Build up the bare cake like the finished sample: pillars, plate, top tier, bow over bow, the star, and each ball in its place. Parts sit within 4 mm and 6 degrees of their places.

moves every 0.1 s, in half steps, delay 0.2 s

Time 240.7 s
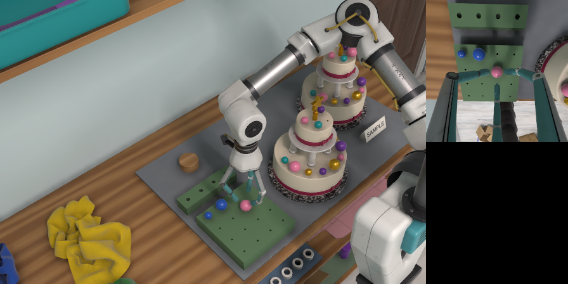C545 R513767452500600500598500520040t500473700i523513700m477514700e581658497

hold
R501508498
R502520497
R502532497
R499536497
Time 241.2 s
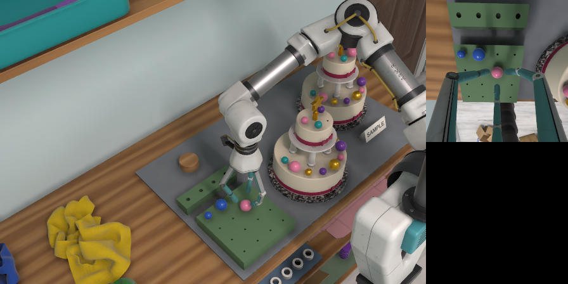C545 R513768452500600500598500520040t500473700i523513700m477514700e581659497

R499534497
R499528497
hold
hold
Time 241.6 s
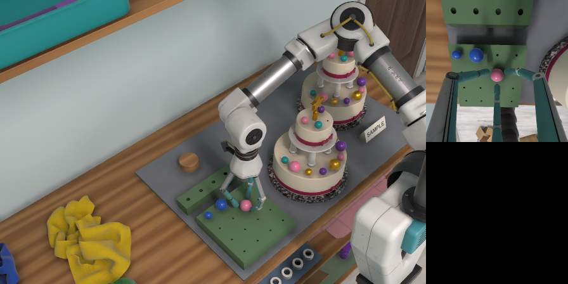C545 R513774452500600500598500520040t500473700i523513700m477514700e579662498

hold
R500500496t500504500i497498500m504498500
Rt500506500i495497500m505496500
Rt500506500m505496500
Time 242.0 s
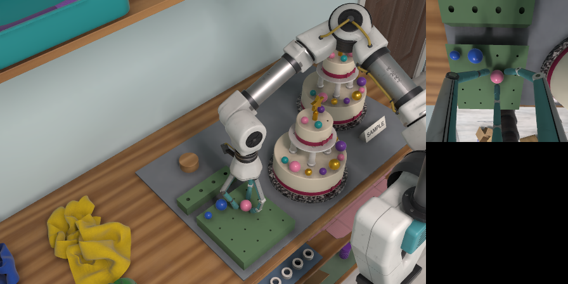C545 R513775452500600500598500520039t500474700i523513700m478513700e578662498

Rt500506500i495497500m506496500
Rt500503499i496498499m504498499
Rt500505498i493497497m507496497
hold
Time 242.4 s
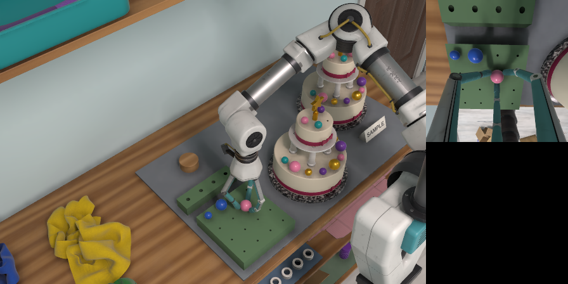C545 R513775452500600500598500520030t500479700i519511700m482510701e578662498

Ri494497498
Rm506497498
hold
hold
